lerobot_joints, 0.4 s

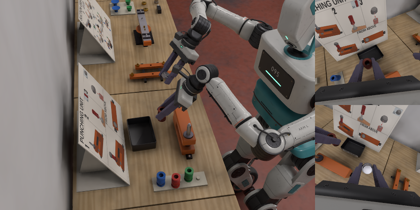R joints 105 58 -83 123 -102 88 -124, 495 -232 182, 55 1 -84, 12 -99 7, 39. L joints 87 10 -68 87 -120 85 42, 582 -61 167, 52 -29 -81, -49 -87 0, 30. Torso joints 314. Base. Camera 958 847 1146, -27 -67 -69, -93 36 1
{"right_j1.pos": 105.4, "right_j2.pos": 58.5, "right_j3.pos": -82.9, "right_j4.pos": 122.9, "right_j5.pos": -102.0, "right_j6.pos": 87.8, "right_j7.pos": -123.6, "right_grip.pos": 30, "left_j1.pos": 86.6, "left_j2.pos": 10.4, "left_j3.pos": -67.7, "left_j4.pos": 87.1, "left_j5.pos": -119.9, "left_j6.pos": 85.0, "left_j7.pos": 42.0, "left_grip.pos": 24, "t1.pos": 314.2, "forward.pos": 0.0, "left.pos": 0.0, "turn_left.pos": 0.0}

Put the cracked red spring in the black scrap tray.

{"right_j1.pos": 105.4, "right_j2.pos": 58.5, "right_j3.pos": -82.8, "right_j4.pos": 122.9, "right_j5.pos": -101.9, "right_j6.pos": 87.8, "right_j7.pos": -123.7, "right_grip.pos": 22, "left_j1.pos": 82.6, "left_j2.pos": 1.2, "left_j3.pos": -71.9, "left_j4.pos": 68.7, "left_j5.pos": -124.3, "left_j6.pos": 73.0, "left_j7.pos": 34.8, "left_grip.pos": 16, "t1.pos": 314.2, "forward.pos": 0.0, "left.pos": 0.0, "turn_left.pos": 0.0}
